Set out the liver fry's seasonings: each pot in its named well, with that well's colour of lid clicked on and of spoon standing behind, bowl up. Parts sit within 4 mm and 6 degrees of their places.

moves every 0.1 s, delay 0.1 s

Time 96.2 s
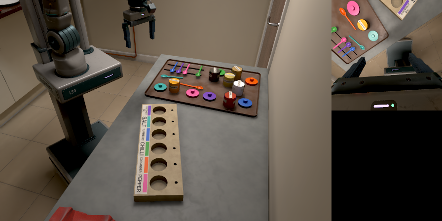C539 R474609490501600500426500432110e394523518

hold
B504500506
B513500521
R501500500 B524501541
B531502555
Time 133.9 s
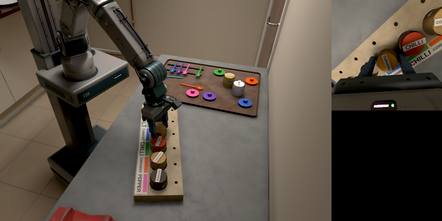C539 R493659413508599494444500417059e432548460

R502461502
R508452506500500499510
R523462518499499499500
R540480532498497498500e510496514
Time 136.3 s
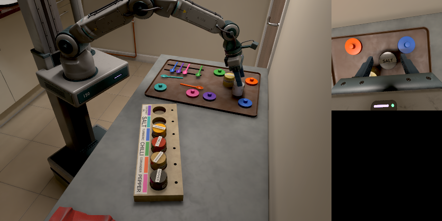C539 R582652484536592487465500406069e477572496

hold
R500506499
R500513499
R500518499
R500517500
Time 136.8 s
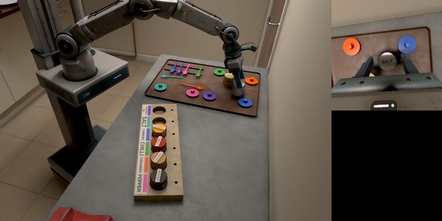C539 R582656484536592487465500406069e478573496

R499513500
R499508500
R500503500
hold
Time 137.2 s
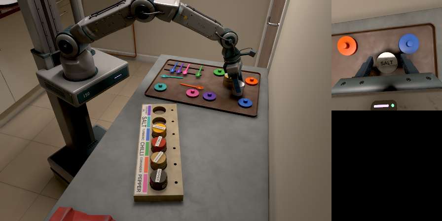C539 R582660484536592487465500406069e479575496

hold
R500500500500500500460
R500500500500500500460
R500500500500500500460
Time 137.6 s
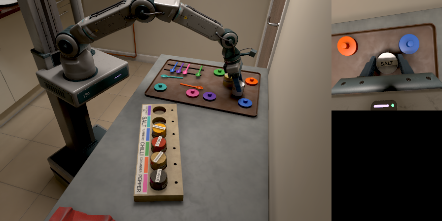C539 R582660484536592487465500406051e479575496

R500500500500500500490
R500500500499500500490
R500500500499500500490
hold
hold
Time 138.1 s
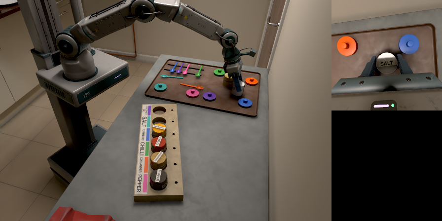C539 R582660484536592486465500406051e479575496

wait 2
R497491499
R492482496
R476475485500501499500
R458477473501503500500
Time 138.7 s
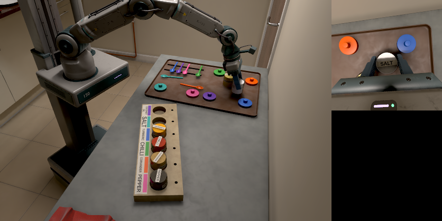C539 R579655482537592486465500406051e475569495

R445482465501504500500e461455480
R441489463500504501500e460460481
R439495463500505501500
R439496462500506501500
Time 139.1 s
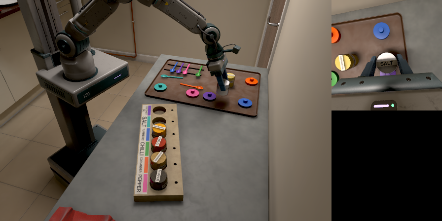C539 R559650470536592485461500408051e463555489

R439497462500506500500
R440498462500506500500
R439498462501506501500
R439498462501505501500
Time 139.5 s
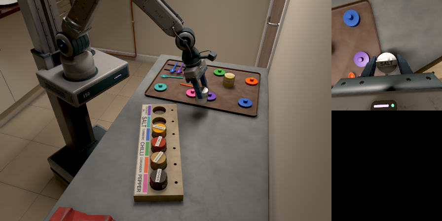C539 R531649452534592482452500412051e444541484

R440498463500505501500
R440499463500505500500
R442500464500505500500
R445502465500504500500
